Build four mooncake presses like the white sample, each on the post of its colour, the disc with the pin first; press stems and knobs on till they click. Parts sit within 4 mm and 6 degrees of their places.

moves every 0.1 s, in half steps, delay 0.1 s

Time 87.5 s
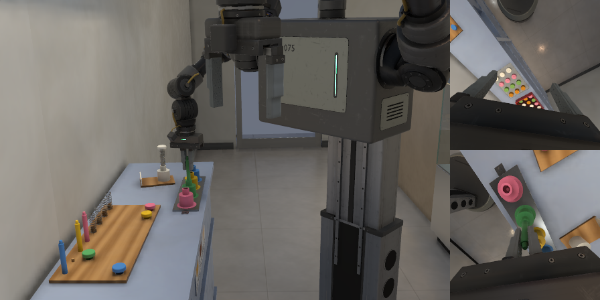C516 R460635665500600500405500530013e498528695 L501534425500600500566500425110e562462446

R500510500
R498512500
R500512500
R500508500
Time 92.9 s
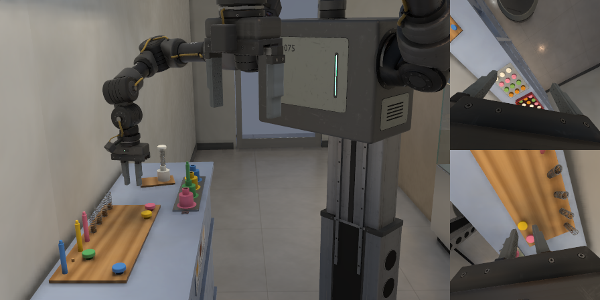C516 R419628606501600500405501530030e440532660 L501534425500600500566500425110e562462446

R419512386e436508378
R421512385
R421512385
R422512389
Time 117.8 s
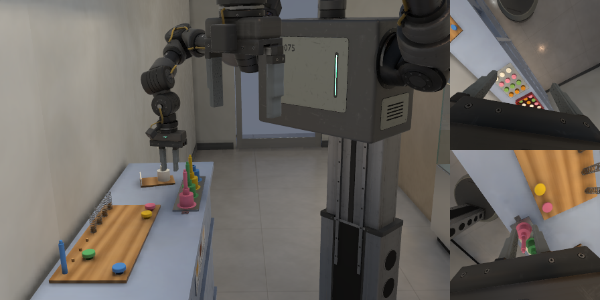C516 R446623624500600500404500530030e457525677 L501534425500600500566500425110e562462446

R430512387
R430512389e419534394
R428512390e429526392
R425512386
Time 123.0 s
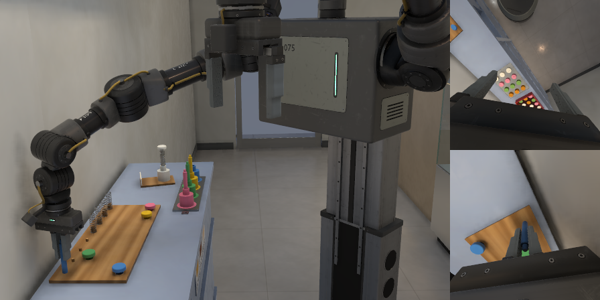C516 R387649533498600501405497530013e430552568 L501534425500600500566500425110e562462445

R504436507
R517434545499502496500
R535456588499502494500
R546474616497504497500
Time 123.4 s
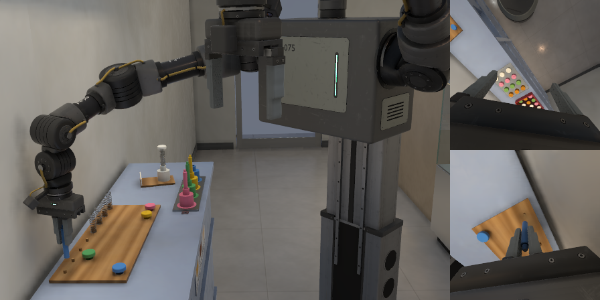C516 R389639538498600501405498531013e425545578 L501534425500600500566500425110e562462445

R551484626
R555490629500504498500
R556490624e512482635
R557490626501504498500
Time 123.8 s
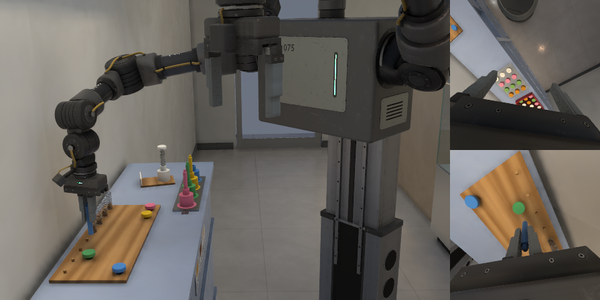C516 R399635564499600499406499533013e422542611 L501534426500600500566500424110e562462445

R557490626501504498500
R555492627500504498500
R553492627500504498500
R553490627
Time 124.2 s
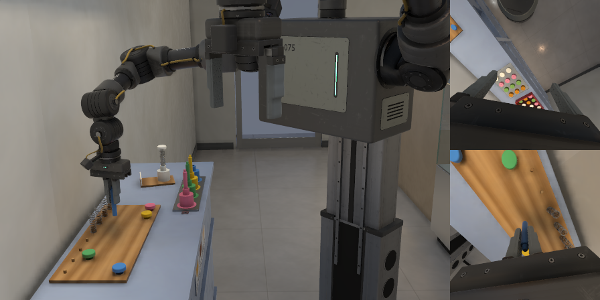C516 R411633590499600500406499535013e428538638 L501534425500600500566500425110e562462445

R555490625502504500500
R554490623
R554490623500504498500
R555488625500504498500
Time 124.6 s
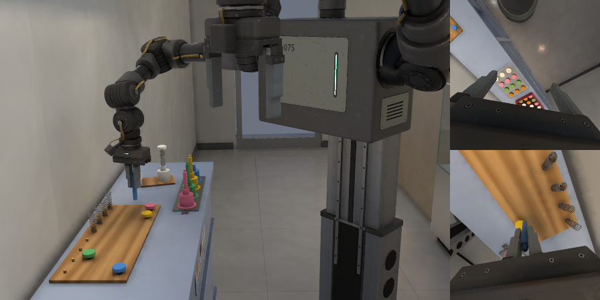C516 R422631616499600500407499537013e441533661 L501534425500600500566500425110e562462445

R555488625500504500500e593464587
R555490625500504500500e599468579
R554490623
R554490623500504500500
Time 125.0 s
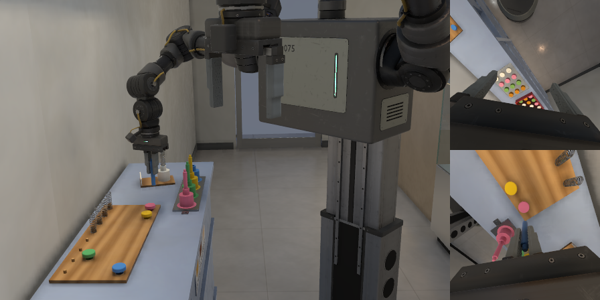C516 R433629642500600500408500540013e461525680 L501534425500600500566500425110e562462446

R555490625e602466548
R552488623500504500500e600468540
R552488623500504500500e591470530
R553490625500504500500e586470523
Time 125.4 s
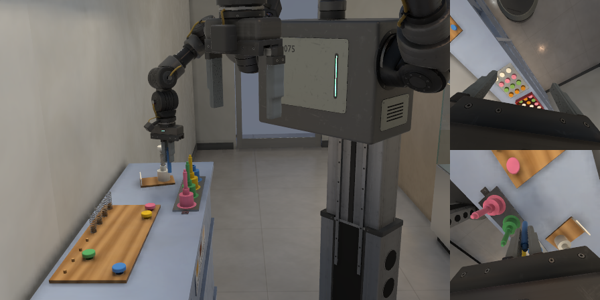C516 R444626667500600500409500542013e482518691 L501534425500600500566500425110e562463446

R555494627502504500500e574476515
R552506621502504500500e558486511
R550520615e543502508
R542530597500502500500e530514507
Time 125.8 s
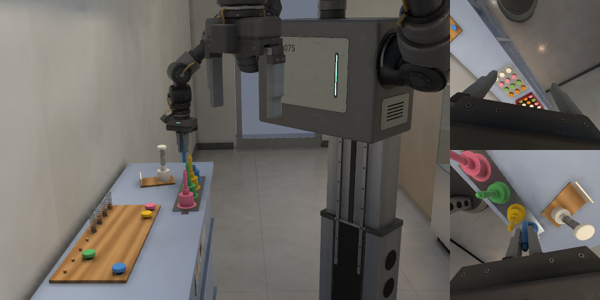C516 R455626693500600500411500545013e498513694 L501534425500600500566500425110e562462446

R530532575
R516528541502502500500
R505518513
R500508500
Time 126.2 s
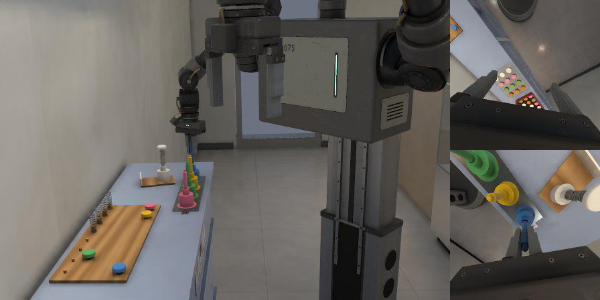C516 R461633706500600500411500546013e502516695 L501534426500600500566500425110e562462446

R500502498500500500500
hold
hold
hold
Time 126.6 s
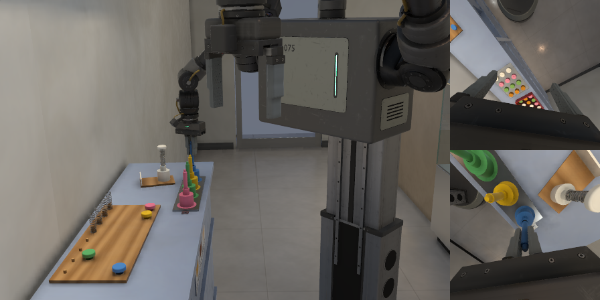C516 R461633706500600500411500546013e501517695 L501534425500600500566500425110e562462446

R500502498
R499504496
R500508498
R500510500
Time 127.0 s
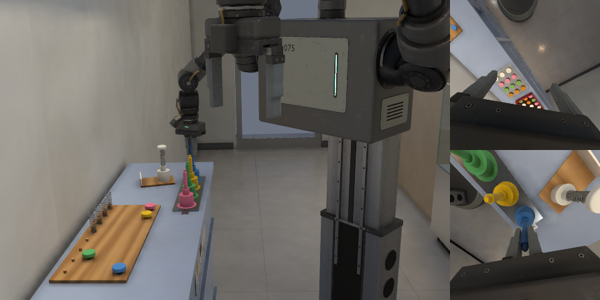C516 R461634706500600500411500546013e501518695 L501534425500600500566500425110e562462446

hold
hold
hold
hold
R502500500
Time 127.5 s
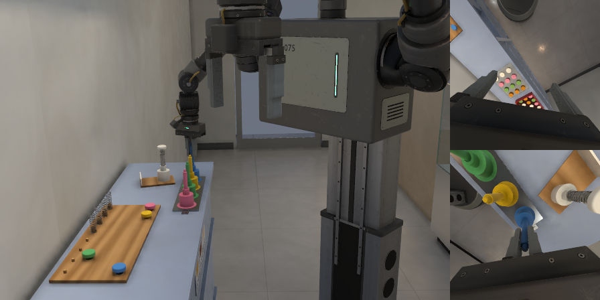C516 R461635706500600500411500546013e500518695 L501534425500600500566500425110e562462446

R502496500
R502500500
R500504500
R500504500
hold
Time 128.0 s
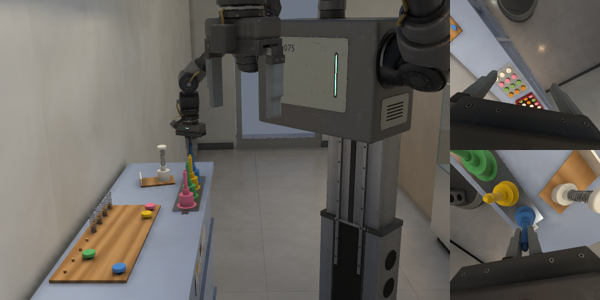C516 R461635706500600500411500546013e500518695 L501534425500600500566500425110e562462446

hold
R500504500
R500510500
R500514500
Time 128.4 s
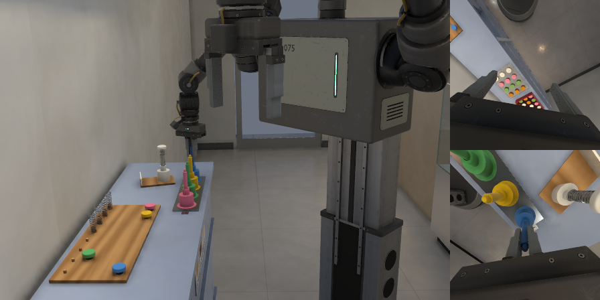C516 R461636706500600500411500546013e500519695 L501534425500600500566500425110e562462446

R500512500
R500508500
hold
hold
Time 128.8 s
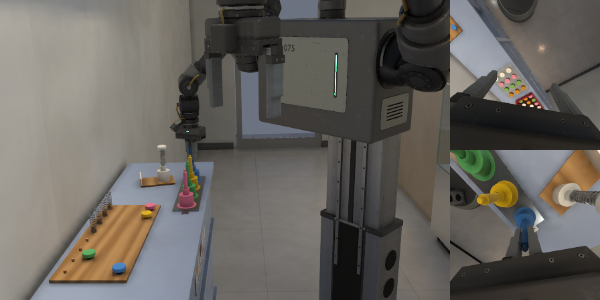C516 R461638706500600500411500546013e499520695 L501534425500600500566500425110e562462446

hold
R502512500
R502524500
R500532500e496528501
R500532500
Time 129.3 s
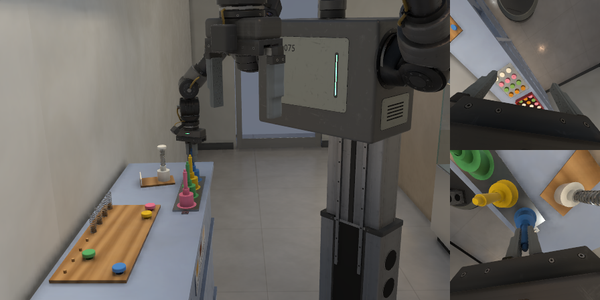C516 R461641706500600500411500546013e499522695 L501534425500600500566500425110e562462446

R500532498
R500530498
R498518500
R498506500
